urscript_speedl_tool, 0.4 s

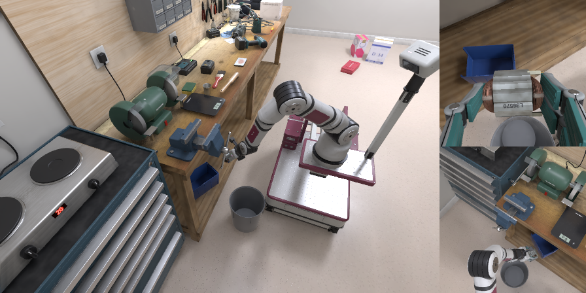R 25 973 886, -36 79 50, 81 0 58, 66. Camera 1428, -2 71 70, 100 3 0

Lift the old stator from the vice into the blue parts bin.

speedl(in_tool([-0.059, 0.002, 0.073, 0.00, 0.00, 0.00]), a=5)
rq_move(136)
